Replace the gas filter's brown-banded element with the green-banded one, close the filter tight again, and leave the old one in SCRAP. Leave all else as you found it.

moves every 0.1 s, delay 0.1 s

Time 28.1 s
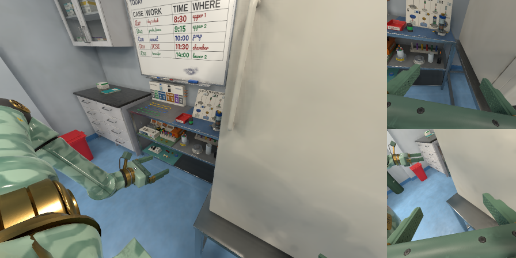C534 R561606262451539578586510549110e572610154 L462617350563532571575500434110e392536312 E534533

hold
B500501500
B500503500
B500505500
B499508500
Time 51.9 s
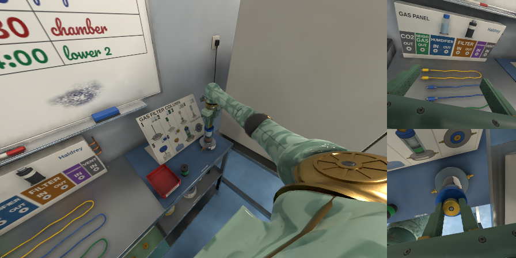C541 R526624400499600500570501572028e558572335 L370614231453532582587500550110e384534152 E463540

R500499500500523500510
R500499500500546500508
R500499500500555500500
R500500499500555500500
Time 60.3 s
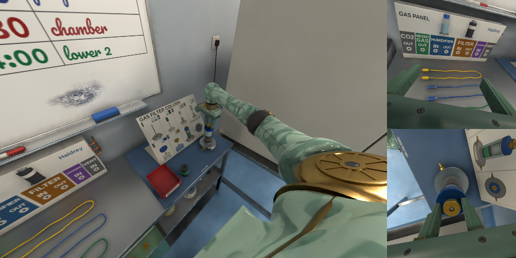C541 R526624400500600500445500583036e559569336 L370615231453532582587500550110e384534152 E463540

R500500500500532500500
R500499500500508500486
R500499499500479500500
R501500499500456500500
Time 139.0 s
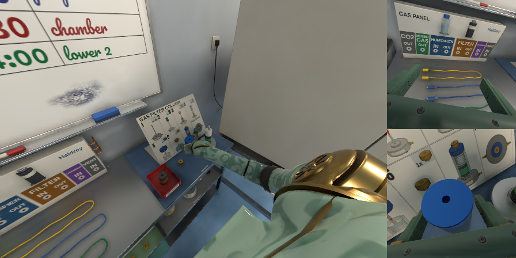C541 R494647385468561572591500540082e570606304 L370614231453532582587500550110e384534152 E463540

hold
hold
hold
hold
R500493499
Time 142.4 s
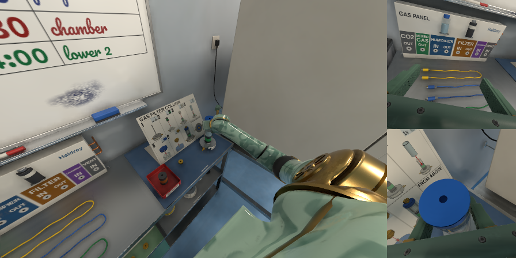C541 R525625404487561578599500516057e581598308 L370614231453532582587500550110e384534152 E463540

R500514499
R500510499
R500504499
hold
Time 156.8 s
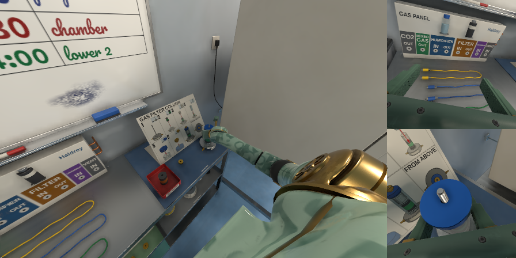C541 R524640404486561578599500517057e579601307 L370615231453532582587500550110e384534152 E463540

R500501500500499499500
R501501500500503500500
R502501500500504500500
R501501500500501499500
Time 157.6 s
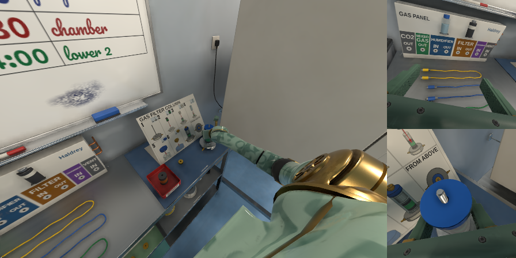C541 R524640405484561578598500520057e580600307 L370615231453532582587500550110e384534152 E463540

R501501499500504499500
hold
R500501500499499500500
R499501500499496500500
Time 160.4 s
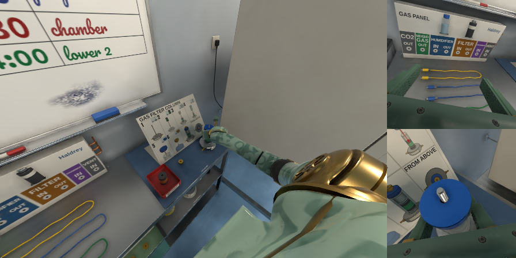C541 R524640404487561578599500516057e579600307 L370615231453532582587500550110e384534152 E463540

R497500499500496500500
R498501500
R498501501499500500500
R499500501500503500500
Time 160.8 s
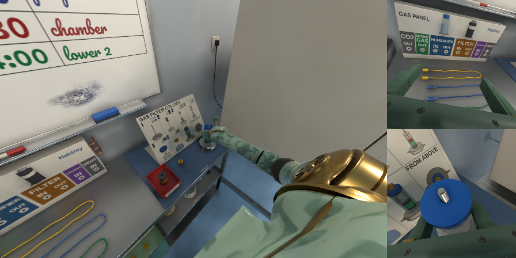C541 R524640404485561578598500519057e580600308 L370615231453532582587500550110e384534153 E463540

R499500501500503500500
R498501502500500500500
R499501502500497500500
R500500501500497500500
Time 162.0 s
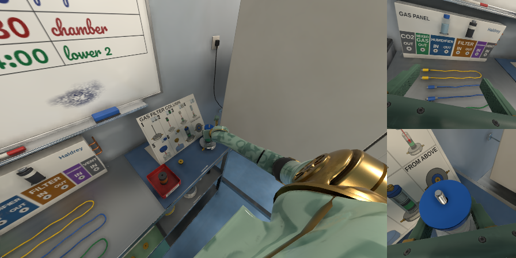C541 R525640405484561578598501520057e581599308 L370615231453532582587500550110e384534152 E463540

R502501498500504499500
hold
R502501499
hold
hold
R500499500500500500500
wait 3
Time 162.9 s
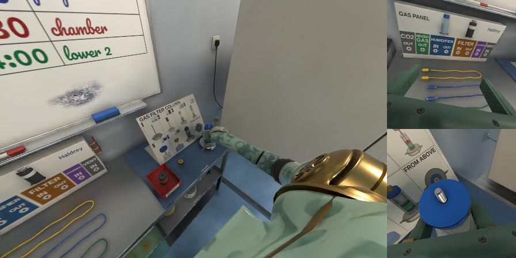C541 R525640404487561578599500517057e580600307 L370615231453532582587500550110e384534152 E463540

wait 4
R500499500500500500525
hold
hold
R500500499
hold
hold
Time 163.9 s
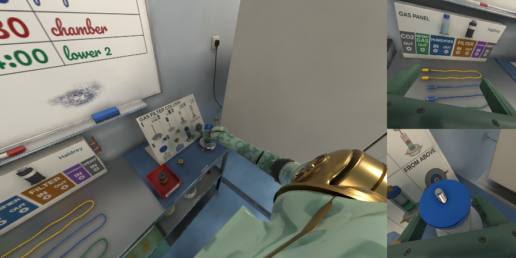C541 R525640404487561578599500517082e580600307 L370615231453532582587500550110e384534152 E463540

R502497495500499499500
R504493489
R505485480
R505480474
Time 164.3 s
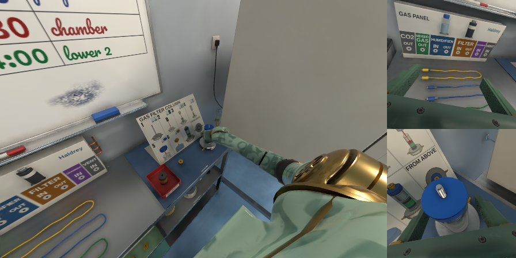C541 R526638401486561578598499518082e582599306 L370615231453532582587500550110e384534152 E463540

R504482476498499499500
R501488479496497498500
R494495478493495497500
R487501476490493495500
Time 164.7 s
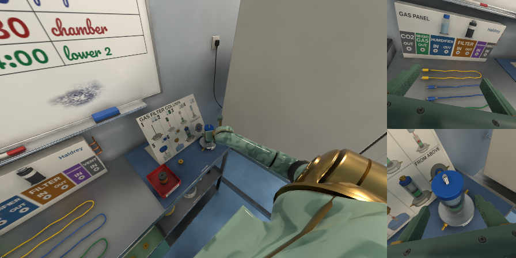C541 R526631390485564575598498521082e590597303 L370615231453532582587500550110e384534152 E463540

R481505475488491493500e493499508
R477507476487490493500
R475509477486490493500
R475510478486490492500
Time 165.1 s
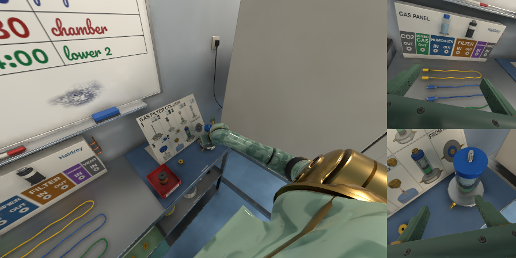C541 R518633380483578561594494534082e588596306 L370615231453532582587500550110e384534152 E463540

R475510479487490492500
R474510481487491493500
R473511483486491493500e468507511
R473511484486490493500e465507511
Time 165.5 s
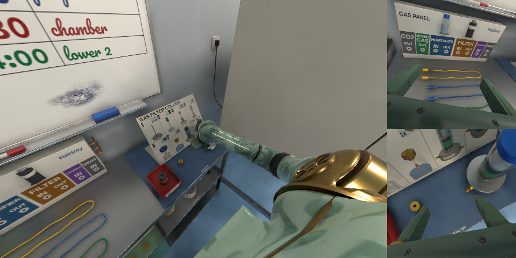C541 R507638371485590541587492549082e579597312 L370615231453532582587500550110e384534152 E463540

R473511486487490493500
R472512487487490493460
R472513489487491493500
R474513491487491493500
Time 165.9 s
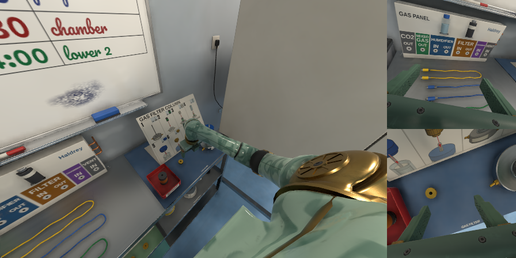C541 R495643365491597520578494563065e563599316 L370614231453532582587500550110e384534152 E463540

R476513493488491493500
R480513495489492494500
R487510497492494496500
R493507498496497498500
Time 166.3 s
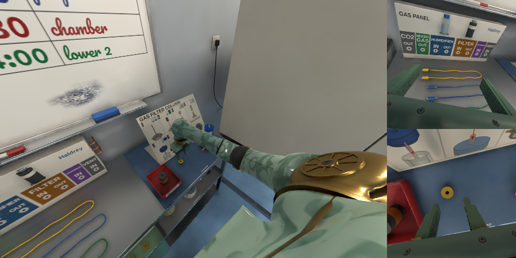C541 R485649363499600502569499573042e546597320 L370614231453532582587500550110e384533152 E463540

R498504499498499499500
hold
hold
hold
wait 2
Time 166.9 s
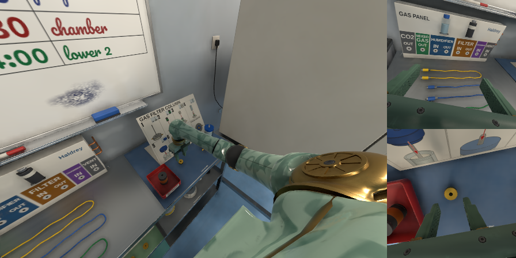C541 R484651363501600499567500574042e542596320 L370614231453532582587500550110e384534152 E463540

R501500501
hold
hold
hold
R499506500
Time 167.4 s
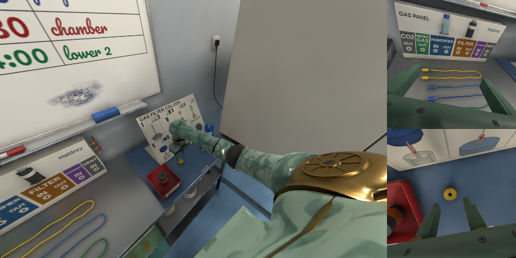C541 R484651363501600499568500574042e542596320 L370614231453532582587500550110e384534152 E463540

R498514501
R498521501
R498525501
R499522500
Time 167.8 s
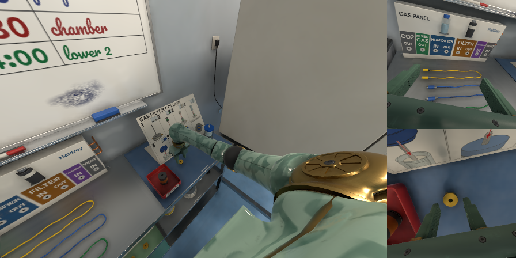C541 R483658363501600499568500574042e540597320 L370614231453532582587500550110e384534152 E463540

R500515500
R500508499
hold
hold
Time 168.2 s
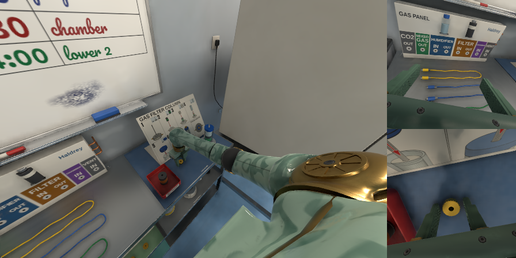C541 R483664363501600499568500574042e538598318 L370614231453532582587500550110e384534152 E463540

hold
R501499500501500500480
hold
hold
hold
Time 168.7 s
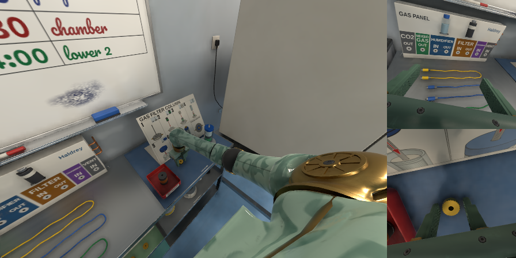C541 R483664363501600500568500574042e538598318 L370614231453532582587500550110e384534152 E463540

hold
hold
hold
hold
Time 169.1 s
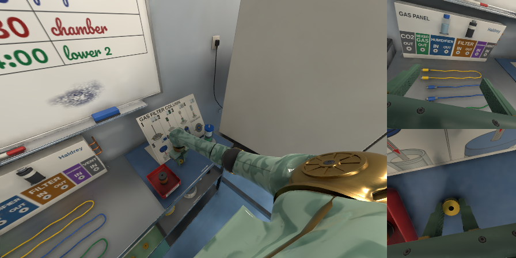C541 R483664363501600500568500574028e538598318 L370614231453532582587500550110e384534153 E463540

R500500500500500500494
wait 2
R500493500
R500485501
R503474503
R508464506
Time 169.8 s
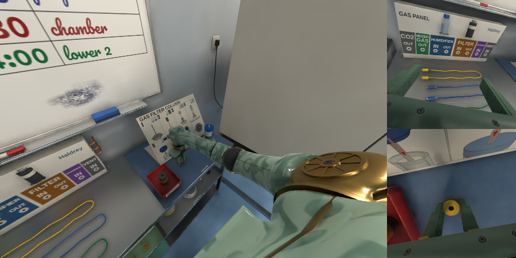C541 R483659364501600500567500574028e539598319 L370614231453532582587500550110e384534152 E463540

R514458512499500500500
R520457517
R524459521
R527462524e513484512
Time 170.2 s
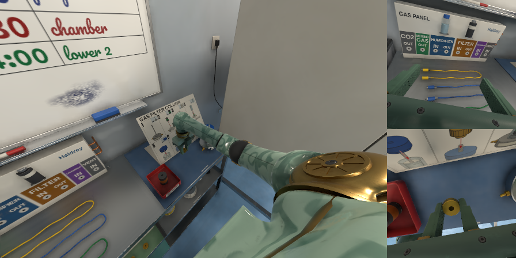C541 R490642369500600500567500574027e545593323 L370614231453532582587500550110e384534152 E463540

R530465526
R531468527
R532470529500501500500
R533471529
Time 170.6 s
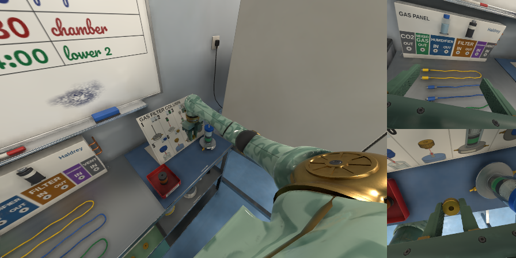C541 R503627381500600499568500574027e551586329 L370615231453532582587500550110e384534152 E463540

R534472529
R534474529500500500500
R532478528
R528481525
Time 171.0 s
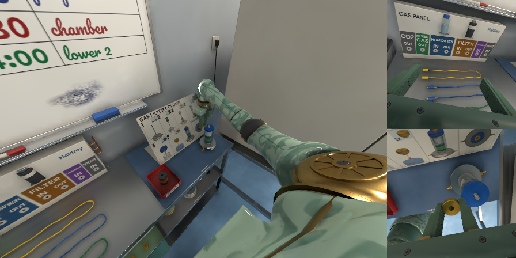C541 R517616393500600499568501573027e555577334 L370615231453532582587500550110e384534152 E463540

R521486518
R513492511
R506496505
hold
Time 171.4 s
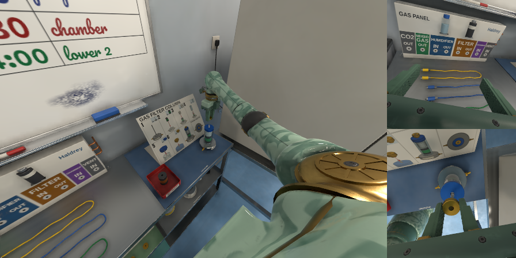C541 R525611400500600499568501573027e555571336 L370615231453532582587500550110e384534152 E463540

hold
hold
R500503499
R500507499
R500513499
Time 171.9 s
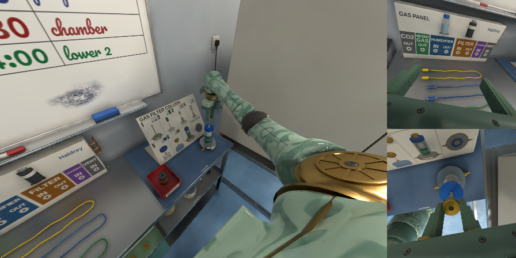C541 R526611400500600499568500573027e555571336 L370615231453532582587500550110e384534152 E463540

R501517498
R501515498
R501509499
hold
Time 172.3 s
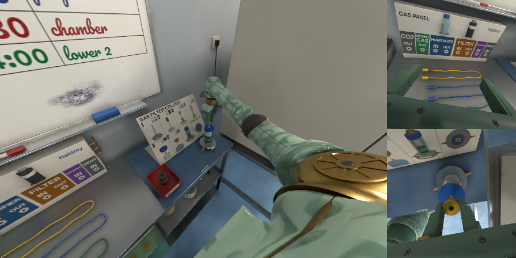C541 R526618400500600499568500573027e555573335 L370615231453532582587500550110e384534152 E463540

R500501500
hold
hold
hold
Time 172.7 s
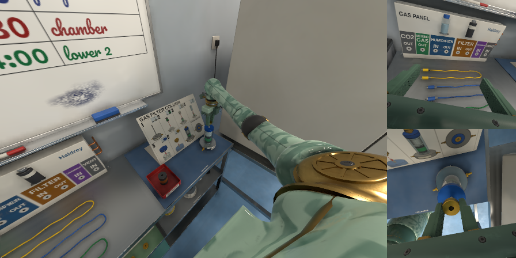C541 R526619400500600499568500573027e555574335 L370615231453532582587500550110e384534152 E463540

R501500499
R501502499
R501503500
R500504500
R500504500
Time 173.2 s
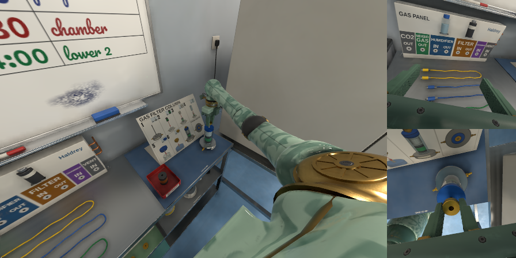C541 R526620400500600499568501573027e556574335 L370615231453532582587500550110e384534152 E463540

R500505499
R500505499
R500504500
R501503500
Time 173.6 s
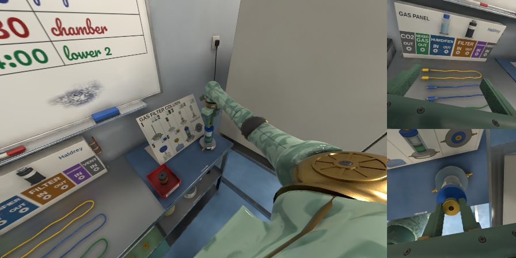C541 R526622400500600499568500573027e555575334 L370615231453532582587500550110e384534152 E463540

hold
R500500499
hold
hold
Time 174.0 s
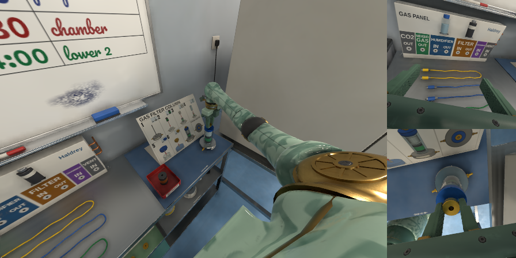C541 R526623400500600500568500573027e555575334 L370615231453532582587500550110e384534152 E463540

R500499500500523500500
R500500500500546500500
R500500499500554500500
R500500499500554500500
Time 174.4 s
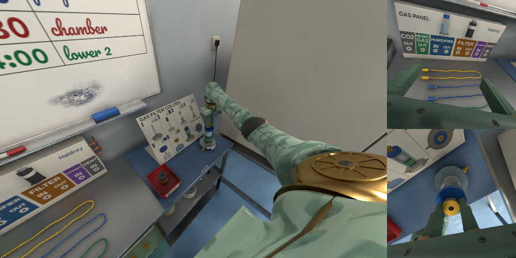C541 R526623400500600499593501537028e555575334 L370615231453532582587500550110e384534152 E463540

R500499500500555500500
R500499500500555499500
R500499500500555499500
R500499500500555499500
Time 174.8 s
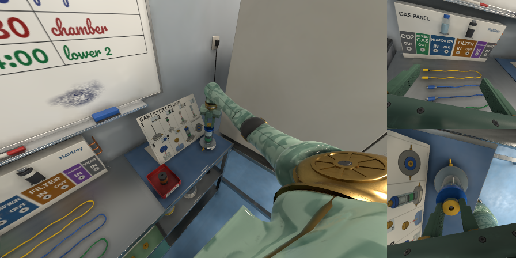C541 R525623400500600499590500456027e555576334 L370615231453532582587500550110e384534152 E463540

R500499500500555499500
R501499500500555500500
R501499500499555500500
R501499500499555499500
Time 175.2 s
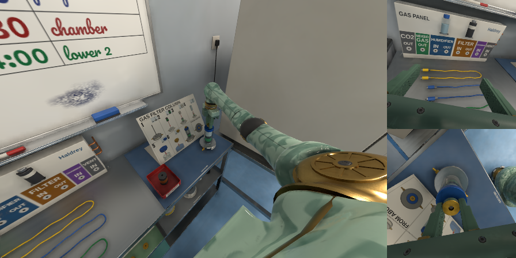C541 R525623400499600500528500404027e554576334 L370615231453532582587500550110e384534152 E463540

R501499500500555499500
R501499500500555499500
R501499499500555500500e495504500
R501499499500555500500
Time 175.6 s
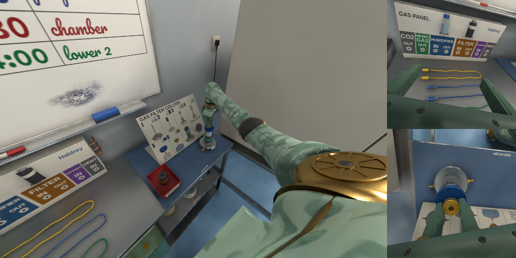C541 R525623400500600499447499415027e553576334 L370615231453532582587500550110e384534152 E463540

R501499499500555499500
R502499499499555499500
R501499499499555500500
R501499498500555499500
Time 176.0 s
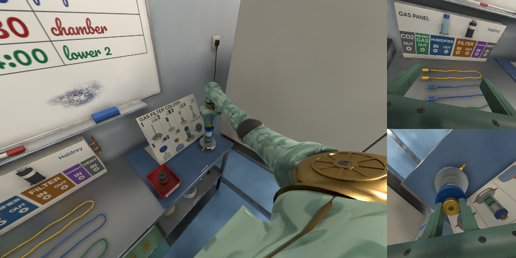C541 R526623400500600499402499482027e552577334 L370615231453532582587500550110e384534152 E463540

R501499498500555499500
R501499498500555499500
R501499498500555499500
R501499498499555500500
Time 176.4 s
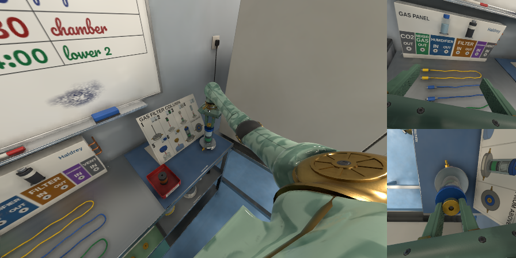C541 R526623400500600500421500561027e551578333 L370615231453532582587500550110e384534152 E463540

R501499498499554500500
R500499498500551499500
R500499498500532499500
R500499499500511500500
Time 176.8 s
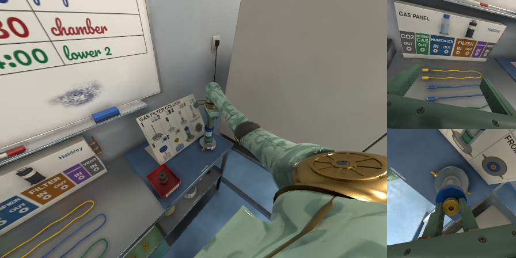C541 R526623400500600499484500599027e550579333 L370615231453532582587500550110e384534152 E463540

R500499499500502500500
hold
hold
R500500499500477500510
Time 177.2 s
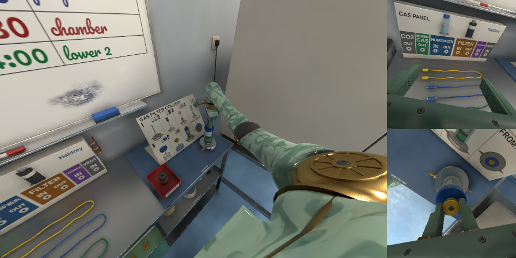C541 R526623400500600499489501599027e549579333 L370615231453532582587500550110e384534152 E463540

R500500499500454501509
R500499499500446501500
R500499500500445500500
R500500500500445500500
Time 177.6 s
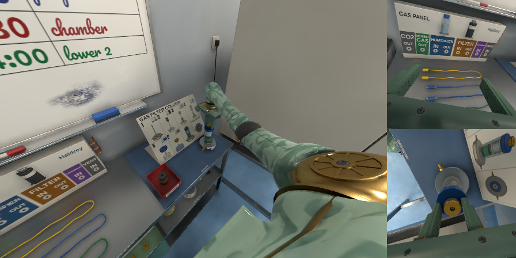C541 R526623400500600500431500572036e551579333 L370615231453532582587500550110e384534152 E463540

R499499500500445500500
R499499499500446500500
R500499499499446501500
R501500500499445501500
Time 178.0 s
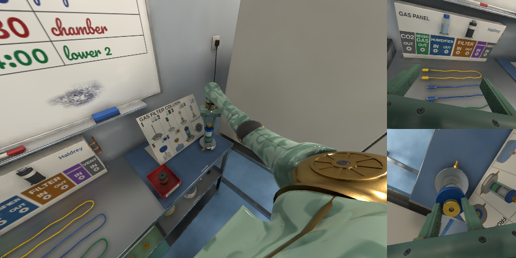C541 R526623400500600500400500498036e552578333 L370615231453532582587500550110e384534152 E463540

R500500500500445500500
R500500500500446500500
R500499500500445501500
R500499500500445501500
